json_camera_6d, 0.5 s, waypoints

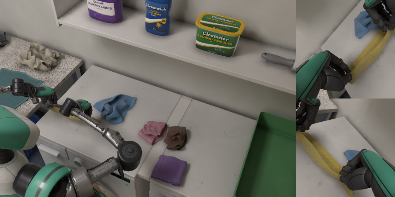R -324 86 1474, 0 66 75, 20 -73 65, 0, tips 15 39 124, 21 52 126, 2 50 125, -12 46 122, -27 48 109. L -484 32 1524, 2 67 74, -71 54 -46, 0, tips 20 -45 122, 21 -60 126, 5 -50 124, -13 -49 122, -27 -51 109. Base. Camera 2066, 0 -69 -72
{"right": {"position": [-0.324, 0.086, 1.474], "rotation": [-0.979, -0.150, 0.136, 0.203, -0.735, 0.647], "gripper": 0.000, "thumb": [0.015, 0.039, 0.124], "index": [0.021, 0.052, 0.126], "middle": [0.002, 0.050, 0.125], "ring": [-0.012, 0.046, 0.122], "little": [-0.027, 0.048, 0.109]}, "left": {"position": [-0.484, 0.032, 1.524], "rotation": [0.706, 0.515, -0.486, -0.707, 0.537, -0.460], "gripper": 0.000, "thumb": [0.020, -0.045, 0.122], "index": [0.021, -0.060, 0.126], "middle": [0.005, -0.050, 0.124], "ring": [-0.013, -0.049, 0.122], "little": [-0.027, -0.051, 0.109]}, "base": [0.000, 0.000, 0.000]}

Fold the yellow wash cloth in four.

{"right": {"position": [-0.339, 0.134, 1.482], "rotation": [-0.983, -0.137, 0.125, 0.185, -0.732, 0.655], "gripper": 0.000, "thumb": [0.020, 0.078, 0.102], "index": [0.019, 0.029, 0.115], "middle": [0.004, 0.039, 0.119], "ring": [-0.012, 0.047, 0.122], "little": [-0.027, 0.048, 0.109]}, "left": {"position": [-0.499, 0.079, 1.532], "rotation": [0.679, 0.529, -0.508, -0.733, 0.515, -0.445], "gripper": 0.000, "thumb": [0.021, -0.075, 0.104], "index": [0.019, -0.034, 0.115], "middle": [0.005, -0.043, 0.119], "ring": [-0.013, -0.049, 0.122], "little": [-0.027, -0.051, 0.109]}, "base": [0.000, 0.000, 0.000]}
